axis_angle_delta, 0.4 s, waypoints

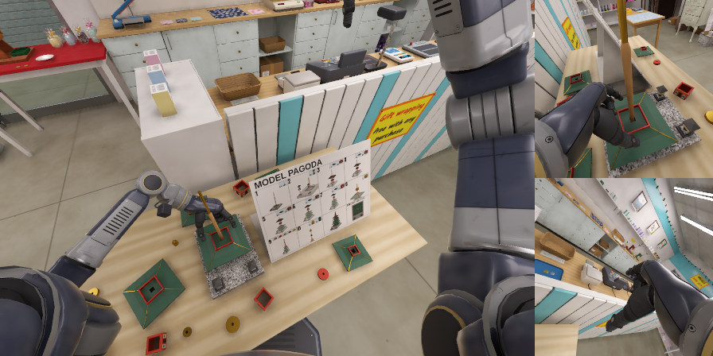R 626 -137 599, 42 -15 -89, 91 11 41, 72, tips 15 -12 123, 16 105 124, 6 44 75, -10 40 66, -22 39 60. L 351 157 96, -44 -23 -87, -45 89 -1, 58, tips 15 3 124, 15 -96 125, 6 -44 74, -10 -41 63, -22 -39 58. Base. Camera 108 2 680, 62 1 -79, 1 -100 0

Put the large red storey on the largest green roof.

right position: 0.0 0.0 0.0; gripper: 7.1; thumb: 0.0 0.0 0.0; index: 0.0 0.0 0.0; middle: 0.0 0.0 0.0; ring: 0.0 0.0 0.0; little: 0.0 0.0 0.0
left position: 15.7 -2.7 -0.5; rotation: 0.25 -0.29 0.93 16.7; gripper: 5.8; thumb: 0.0 0.0 0.0; index: 0.0 0.0 0.0; middle: 0.0 0.0 0.0; ring: 0.0 0.1 0.2; little: 0.0 0.0 0.2
base: 0.0 0.0 0.0
